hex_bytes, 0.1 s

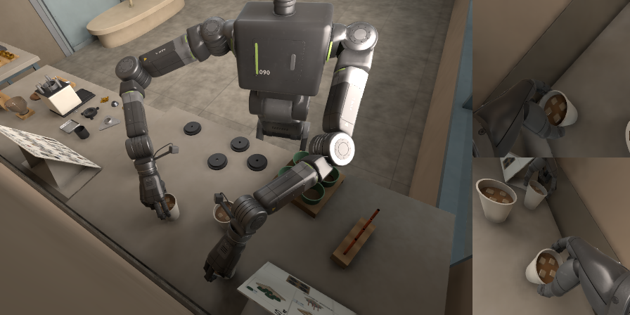R -317 760 418, 0 100 0, 23 0 -97, 76, tips 15 1 124, 24 92 126, 6 92 125, -10 40 66, -21 39 59. L -103 761 214, 0 100 0, 73 0 69, 76, tips 15 -2 124, 24 -94 125, 6 -92 125, -10 -41 65, -21 -39 59. Base. Camera 847, -7 78 62, 100 9 0

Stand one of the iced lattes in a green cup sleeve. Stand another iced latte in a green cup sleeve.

8008008008008008006428008337FF8007E280D7FE7DF8008018007E08058007E28008008008008008006447F47F380480080080080080080080080080080C8007FE800800800
